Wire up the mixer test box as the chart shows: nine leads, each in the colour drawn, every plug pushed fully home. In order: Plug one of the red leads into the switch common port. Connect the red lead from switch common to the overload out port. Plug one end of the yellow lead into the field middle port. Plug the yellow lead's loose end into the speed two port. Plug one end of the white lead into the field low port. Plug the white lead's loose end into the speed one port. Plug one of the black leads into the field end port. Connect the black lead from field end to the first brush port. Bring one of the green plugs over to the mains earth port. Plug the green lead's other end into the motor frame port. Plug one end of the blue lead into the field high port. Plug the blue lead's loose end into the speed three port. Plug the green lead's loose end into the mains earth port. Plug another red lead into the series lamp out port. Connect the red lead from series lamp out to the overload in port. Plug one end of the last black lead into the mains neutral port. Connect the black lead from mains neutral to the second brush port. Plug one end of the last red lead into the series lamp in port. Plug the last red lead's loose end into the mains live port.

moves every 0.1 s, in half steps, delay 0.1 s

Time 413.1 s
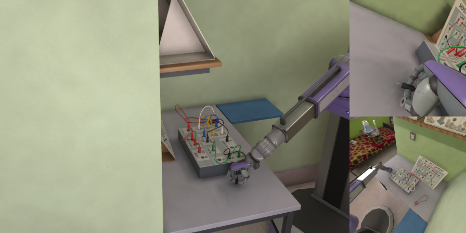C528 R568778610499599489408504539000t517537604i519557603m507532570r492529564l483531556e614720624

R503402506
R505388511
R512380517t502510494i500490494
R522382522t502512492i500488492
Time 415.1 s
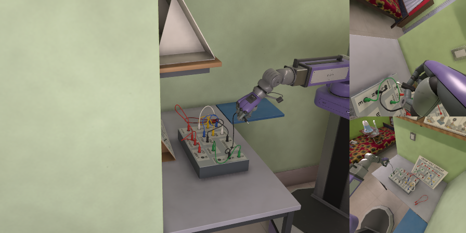C528 R574714639475593527429501429000t516537604i519556603m507532570r492529564l483531556e625669661

R483498530512444519500
R480500532510442521500
R480504534508442523500
R480508534506444523500
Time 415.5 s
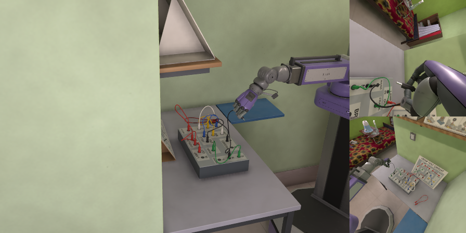C528 R569714645452586520463501407000t516537604i519556603m507532570r492529564l483531556e622672674

R482512534504444523500
R484516536501442524500
R488522541499442524500
R491532543497444524500
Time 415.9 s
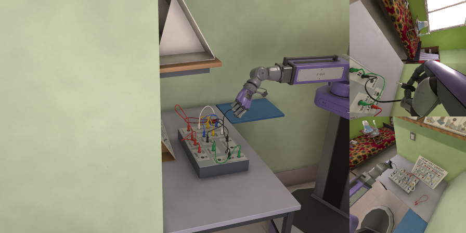C528 R565716651435576499502500400000t516537604i519556603m507532570r492529564l483531556e617678688

R493552546496454518500
R493578548497472510500t503518488
R496602542
R497614530t502516489i503485489
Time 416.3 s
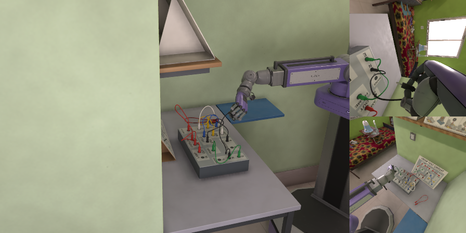C528 R563729659430568479529500404000t516537604i519556603m507532570r492529564l483531556e612693700

R500614516t503517489i504484489
R501606508t503518488i504484488
R502590504
R502570502
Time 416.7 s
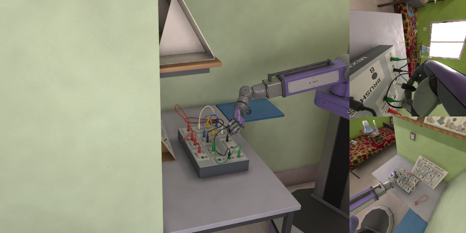C528 R563752662430568479529500404000t515537604i519556603m507532570r492529564l483531556e611711702

R502546500
hold
R502502500500500500500t505514491i503487491
Rt504509494i502491495r500500498
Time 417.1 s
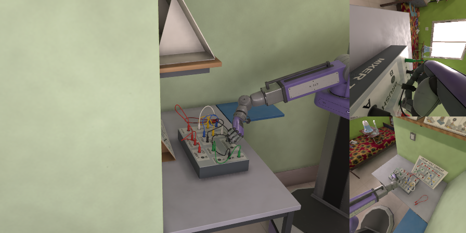C528 R563760662430568479529500404000t515537604i519556603m507532570r492529564l483531556e611715702

Rt504508495i502492496
hold
Ri500491495
R500500498
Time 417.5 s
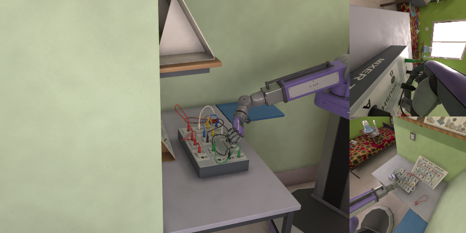C528 R563760662430568479529500404000t517537604i522557604m507532570r493529564l483531556e611715702

R501508492
R503512488
R503512490
R502510496
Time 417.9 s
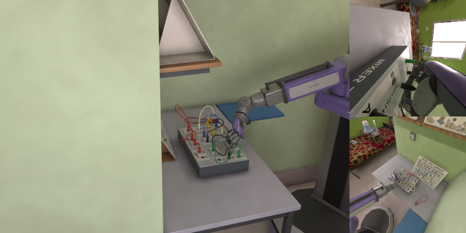C528 R563762661430568479529500404000t517537604i522557604m507532570r493529564l483531556e611717700

R502508500
R502506502
R504504504
R505502509t502510494i499490493r499500499
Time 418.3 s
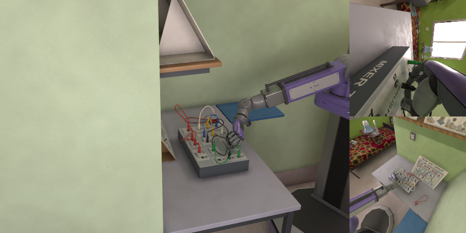C528 R563763660430568479529500404000t516537604i522557604m507532570r493529564l483531556e611718700

R507502511t503511493i500488492
R509502511t503513492i499487491
R509502511t504514492i499486490
R509502509t505516490i503484488
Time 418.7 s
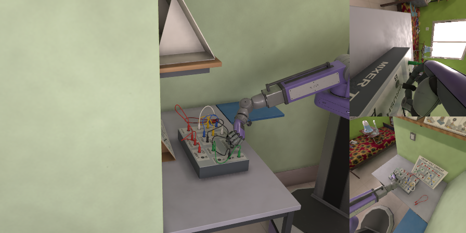C528 R565763662430568479529500404000t515538603i519557604m507532570r492529564l483531556e613718701

R511504509t505517489i504482486
R511504511
hold
hold
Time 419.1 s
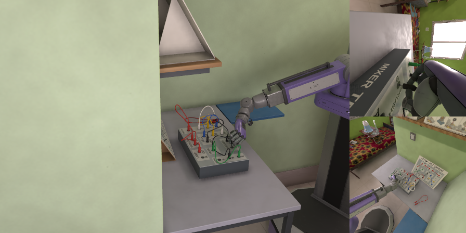C528 R566763663430568479529499404000t514538603i519558604m507532569r492528563l483531556e614718702

hold
R504508504
R506510505
R506512505
